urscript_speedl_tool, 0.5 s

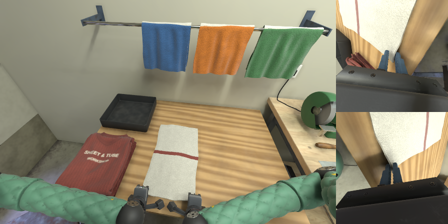R 104 725 244, 9 77 63, 12 -64 76, 7. L -99 724 275, 9 77 63, -11 64 -76, 18. Base. Head 0 41. Camera 1532, 0 66 75, 100 0 0

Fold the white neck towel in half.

speedl(in_tool([0.002, -0.008, -0.033, 0.03, 0.00, 0.00]), a=5) # right
rq_move(208) # right
speedl(in_tool([-0.001, 0.007, -0.033, -0.03, 0.00, 0.00]), a=5) # left
rq_move(195) # left
set_base([0.000, 0.000, 0.000])
set_head([0.00, 0.00])
